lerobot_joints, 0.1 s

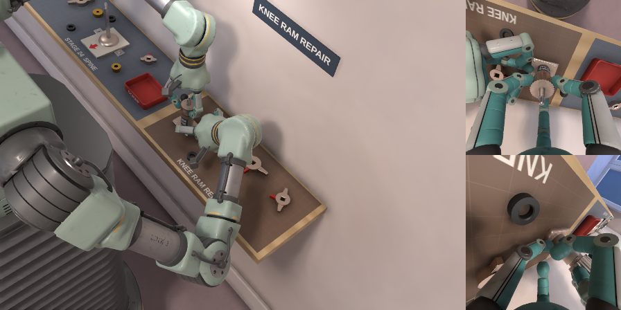R joints 32 24 -32 103 99 -98 -10, 480 -43 830, 9 68 -72, 8 72 69, 17, tips 0 11 140, 16 10 109, -16 9 109. L joints 93 11 -102 92 121 -94 64, 481 -5 899, 0 0 -100, -71 71 0, 31, tips 0 23 145, 23 -13 146, -20 -10 145. Torso joints 352. Base. Camera -84 -648 1814, 48 40 -79, 75 -65 12
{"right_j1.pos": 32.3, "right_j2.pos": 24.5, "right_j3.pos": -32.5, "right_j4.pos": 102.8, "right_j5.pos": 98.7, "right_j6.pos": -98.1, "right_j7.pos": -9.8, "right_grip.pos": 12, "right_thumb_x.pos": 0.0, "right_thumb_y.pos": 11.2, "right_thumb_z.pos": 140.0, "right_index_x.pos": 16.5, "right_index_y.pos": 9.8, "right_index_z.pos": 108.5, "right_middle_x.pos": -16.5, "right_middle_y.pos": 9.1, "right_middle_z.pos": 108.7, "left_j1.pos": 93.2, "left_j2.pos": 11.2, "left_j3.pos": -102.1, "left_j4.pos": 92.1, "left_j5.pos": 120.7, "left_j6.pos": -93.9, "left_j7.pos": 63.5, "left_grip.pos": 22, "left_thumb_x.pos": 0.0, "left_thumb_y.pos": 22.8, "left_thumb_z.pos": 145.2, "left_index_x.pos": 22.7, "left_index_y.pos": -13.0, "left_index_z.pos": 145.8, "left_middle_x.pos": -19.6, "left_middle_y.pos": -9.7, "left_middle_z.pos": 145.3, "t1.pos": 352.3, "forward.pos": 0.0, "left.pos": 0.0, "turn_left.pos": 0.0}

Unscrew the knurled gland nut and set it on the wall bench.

{"right_j1.pos": 31.4, "right_j2.pos": 23.6, "right_j3.pos": -33.1, "right_j4.pos": 100.8, "right_j5.pos": 96.9, "right_j6.pos": -98.3, "right_j7.pos": -11.0, "right_grip.pos": 23, "right_thumb_x.pos": 0.0, "right_thumb_y.pos": -36.2, "right_thumb_z.pos": 157.4, "right_index_x.pos": 16.5, "right_index_y.pos": 9.9, "right_index_z.pos": 109.1, "right_middle_x.pos": -16.6, "right_middle_y.pos": 9.1, "right_middle_z.pos": 108.7, "left_j1.pos": 94.3, "left_j2.pos": 10.9, "left_j3.pos": -103.7, "left_j4.pos": 91.9, "left_j5.pos": 121.1, "left_j6.pos": -91.4, "left_j7.pos": 73.7, "left_grip.pos": 12, "left_thumb_x.pos": 0.0, "left_thumb_y.pos": 7.0, "left_thumb_z.pos": 138.1, "left_index_x.pos": 0.7, "left_index_y.pos": 1.0, "left_index_z.pos": 133.8, "left_middle_x.pos": 2.7, "left_middle_y.pos": 0.5, "left_middle_z.pos": 133.2, "t1.pos": 352.0, "forward.pos": 0.2, "left.pos": 0.1, "turn_left.pos": 0.0}
